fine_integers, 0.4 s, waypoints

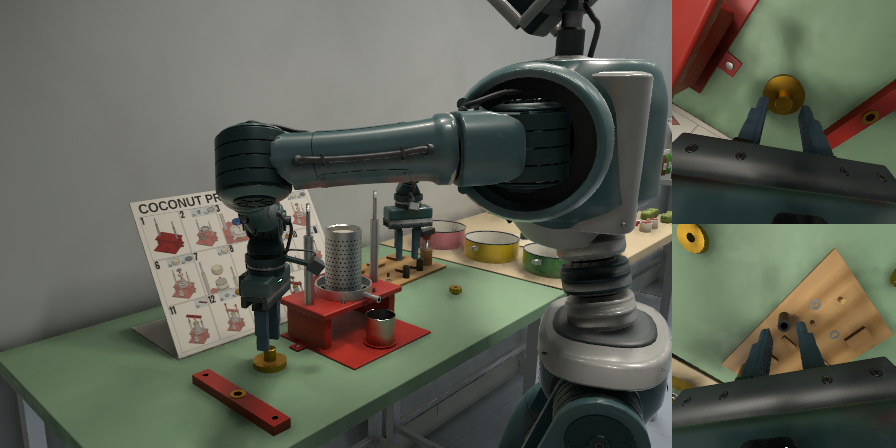R 393 -412 68, 0 0 -100, 77 64 0, 30. L 468 118 53, 0 0 -100, -16 99 0, 38. Base. Camera -38 929 485, 41 -88 -24, -91 -42 0
39343,-41205,6799,13333,28442,-19,2985,46830,11785,5310,-2582,31298,-1,3807,0,0,0

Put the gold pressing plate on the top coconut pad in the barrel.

39345,-41202,6797,13346,28462,15,2985,46722,11740,2758,-2459,31315,19,3807,-43,34,-2
